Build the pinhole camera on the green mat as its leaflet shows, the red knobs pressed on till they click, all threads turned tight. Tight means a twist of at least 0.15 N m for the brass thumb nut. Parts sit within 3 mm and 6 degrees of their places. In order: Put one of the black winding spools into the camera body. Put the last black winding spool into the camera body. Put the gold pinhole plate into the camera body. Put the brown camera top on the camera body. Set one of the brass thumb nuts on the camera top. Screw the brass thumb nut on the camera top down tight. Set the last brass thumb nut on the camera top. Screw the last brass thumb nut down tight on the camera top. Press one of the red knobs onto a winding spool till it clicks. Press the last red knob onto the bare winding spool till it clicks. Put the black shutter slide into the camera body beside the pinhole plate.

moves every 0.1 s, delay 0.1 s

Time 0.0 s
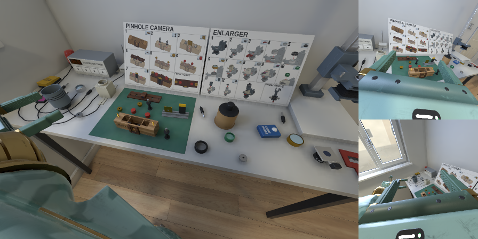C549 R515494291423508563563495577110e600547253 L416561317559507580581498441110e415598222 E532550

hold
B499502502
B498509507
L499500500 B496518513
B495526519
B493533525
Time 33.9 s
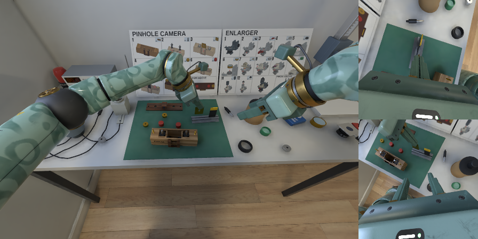C549 R548572320466584542577499564049e626549264 L520596354553584505512498401001e435553307 E502549

L487478484500502500500
L479486473501504500500
L470493462500505500500
L465498456500506500500
L463501455500506501500
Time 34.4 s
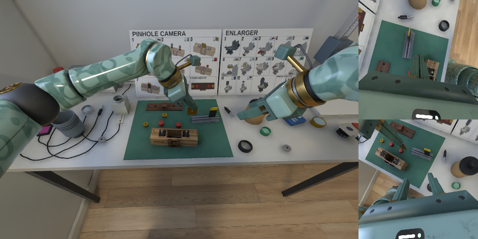C549 R548572320466584542577499564049e626549264 L508589339554584503506499400001e416551304 E502549

L465502456500506501500
L473506465499505500500
L481511475499504500500
L489514486
L495514494
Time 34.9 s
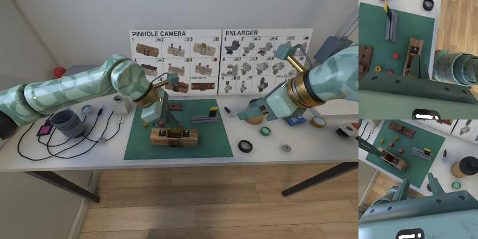C549 R548572320466584542577499564049e626549264 L495593324553585499498500400001e401554297 E502549

L499508498
L500503499
hold
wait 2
L500500500
L500503500
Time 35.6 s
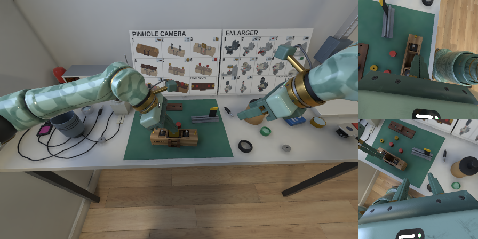C549 R548572320466584542577499564049e626549264 L495595323553585498498499400001e400555296 E502549

L500505500500501499500
L500505500
L500505500
L500505499
L500505499
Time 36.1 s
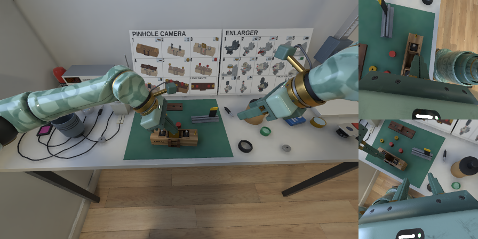C549 R548572320466584542577499564049e626549264 L495598323554584498497499400001e400557296 E502549

L500506500
L500505500
L500505500
L500505499
L500505499
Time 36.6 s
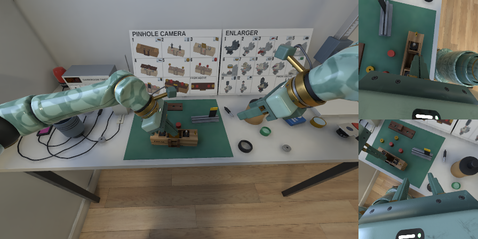C549 R548572320466584542577499564049e626549264 L495601323554584498497499400001e400558295 E502549

L500505500
L500505500
L500505499
L500505499501500500500
L500505500
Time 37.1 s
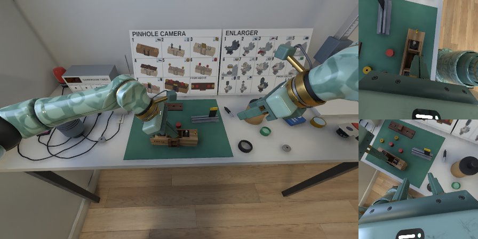C549 R548572320466584542577499564049e626549264 L495604323554584498497499400001e401560295 E502549

L500503500
hold
hold
L500500499500500500513
hold
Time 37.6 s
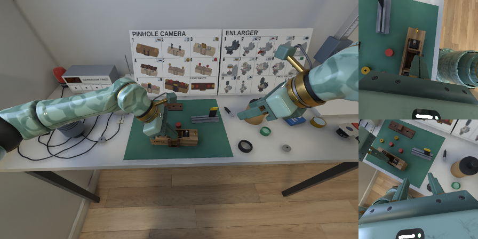C549 R548572320466584542577499564049e626549264 L495605323553585499497500400002e401560295 E502549

hold
hold
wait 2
L498493500
L496486501500499500503
L493481507500495500500
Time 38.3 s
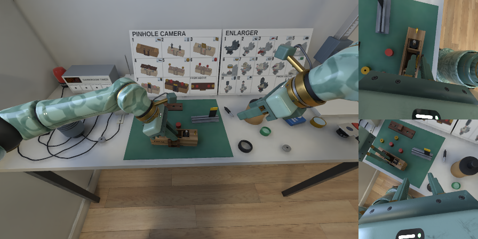C549 R548572320466584542577499564049e626549264 L495604323553584498497500400014e400559295 E502549

L491481515500488500507
L492488525500478500500
L493497532500470500507
L493503536500466499500
L493504538501465499508
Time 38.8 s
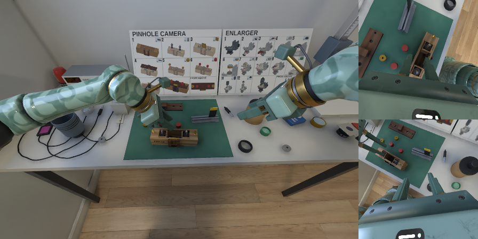C549 R548572320466584542577499564049e626549264 L490598335550585517533500406031e399558294 E502549

L492505538501465500500
L492505537500466500505
L491505537500465500500
L490505536501465500500
L490505536501465500500e524497512
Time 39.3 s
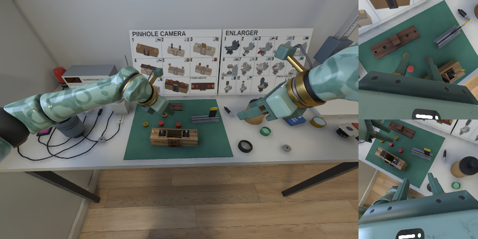C549 R548572320466584542577499564049e626549264 L486601355530584544583499445044e407559298 E502549

L490506535501465500500e527487515
L491508531500467501500e528479516
L492509526500472501500e528479514
L494510519501483500500e520485509
L497511511501494500500e510492504
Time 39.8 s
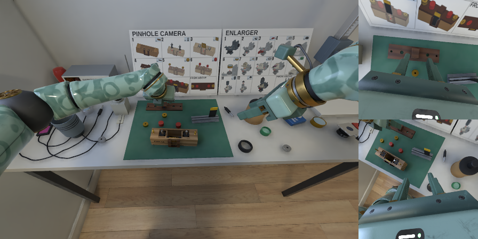C549 R548572320466584542577499564049e626549264 L481605372501584554600500498044e420551305 E502549

L499507504
L500502501
hold
hold
hold
L499503500
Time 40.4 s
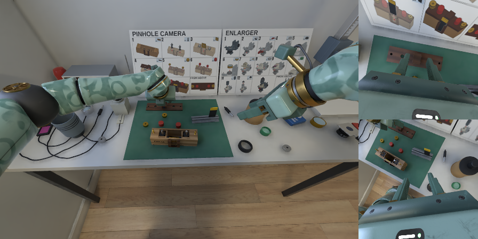C549 R548572320466584542577499564049e626549264 L480608374500584554600500501044e421551305 E502549

L499507501500499501495e503499501
L499511502e506497502
L500513503e506497501
L500512503e505501501
L500509502
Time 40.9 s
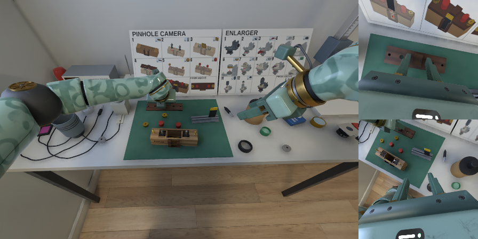C549 R548572321466584542577499564049e626549264 L480614375499584554600501501039e424551306 E502549

L500505501
hold
hold
L500499499500500500461
hold
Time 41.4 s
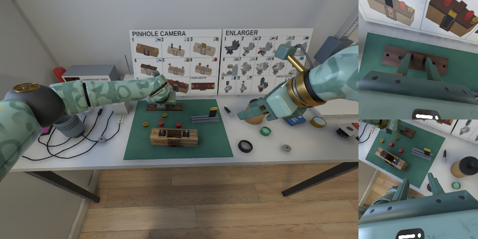C549 R548572320466584542577499564049e626549264 L480615376499584554600501501039e424551306 E502549

hold
hold
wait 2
L500493500
L500486498
L502479491
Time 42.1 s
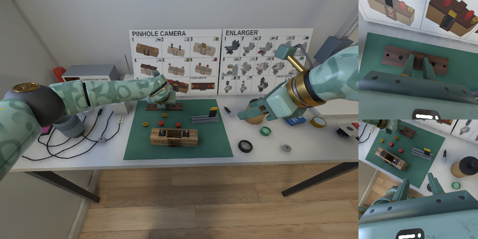C549 R548572320466584542577499564049e626549264 L480613376499584554600501501023e423550306 E502549

L505476481
L509477467500501500500
L512480455
L514483448499501500500e495475500
L514483446499501500500e499472500
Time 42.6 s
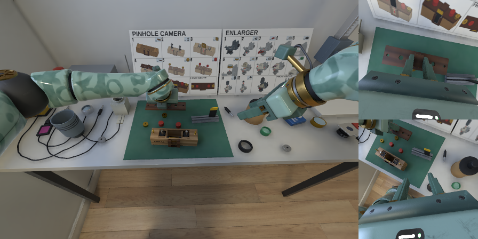C549 R548572320466584542577499564049e626549264 L485602360500584555600500500023e419540306 E502549

L514483445499501500500e502477500
L514484447499501500500e508477501
L513488453499501500500e513476502
L511493461e513483502
L506501475
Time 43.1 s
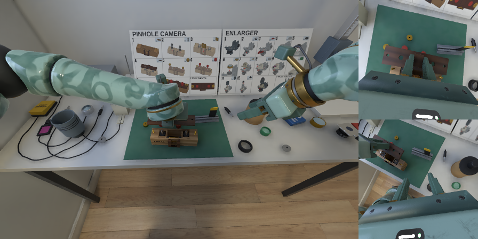C549 R548572320466584542577499564049e626549264 L493594334502584555600499498023e423528306 E502549

L503507488
L501507495
hold
L500499499500501500500
hold
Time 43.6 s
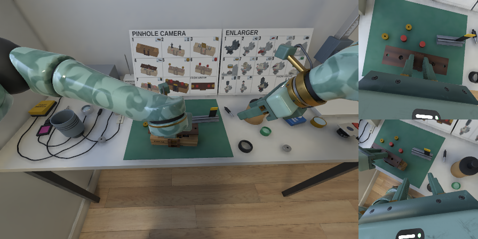C549 R548572320466584542577499564049e626549264 L494596329502584554600499498023e424529306 E502549

hold
hold
L500501499
L501503499e504498500
L501505499501500501500e506497500
L501505500e504497501
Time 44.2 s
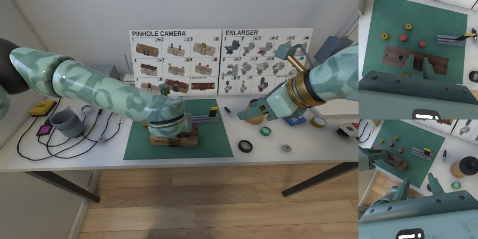C549 R548572320466584542577499564049e626549264 L494597329502584554600499497023e426529307 E502549

L500505500e502499501
L499505500e502499500
L499504499e502500500
L500505498e502502500
L500506499
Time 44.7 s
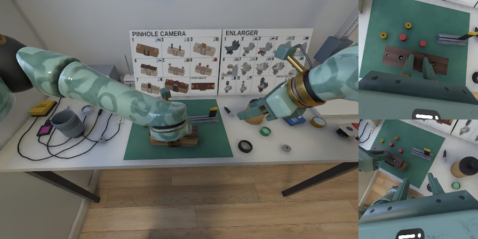C549 R548572320466584542577499564049e626549264 L494600329501584555600500497023e427529307 E502549

L500505500
L500505499
L500505500
L500504500
L500502499
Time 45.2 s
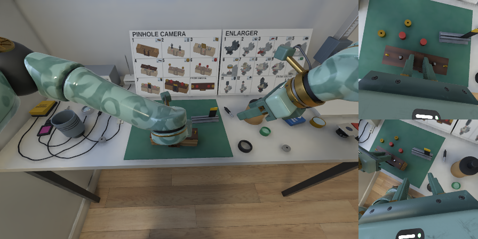C549 R548573321466584542577499564049e626549264 L494603329501584555600500497023e427531307 E502549

hold
hold
L500500500500500500510
hold
hold
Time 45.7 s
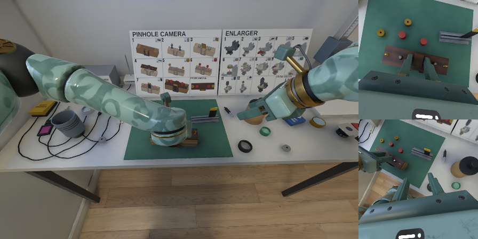C549 R548573321466584542577499564049e626549264 L494604329501584555600500498033e427531307 E502549

hold
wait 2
R495504501500496500503 L499494498
R488509502501491501509 L499487496
R476518503501484502500 L495479495
R466526504501477502508 L489475496499502500505
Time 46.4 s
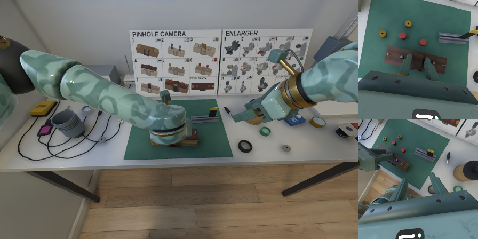C549 R542577322460583538568500573058e624552266 L493599328502583555600500497033e426528307 E502549

R459532506501471502500 L475481506498506501500
R455536506501467503500 L462491515497510501504
R455537505502467503500 L454498520496512501500
R459536504502470503500 L451500522496512501500
R470531503501478503500 L454502521496512500500
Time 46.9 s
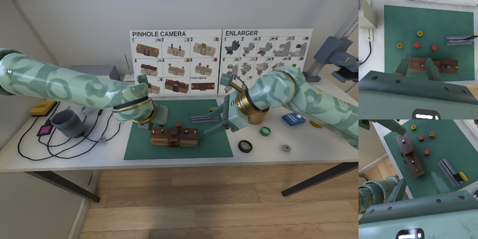C549 R520596325442581510518501598066e611564278 L474594335509587549598501480042e400526297 E502549

R479527502501486502500 L460506519497511500500
R485525501 L475515515498507501500
R488524500 L489523511499503501500e496510499
R492520501500500500500 L498527509e504511505
R495515500 L501527507
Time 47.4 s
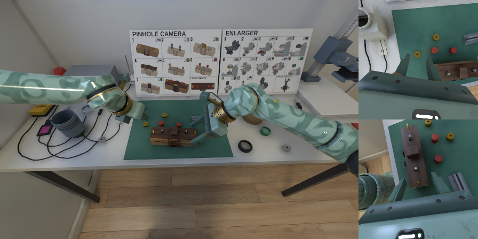C549 R512609325440580503505500600066e603570281 L461603343514588545595500469042e391532292 E502549

R498507500 L502522505
R499502499 L501516502
L501508501
hold
hold
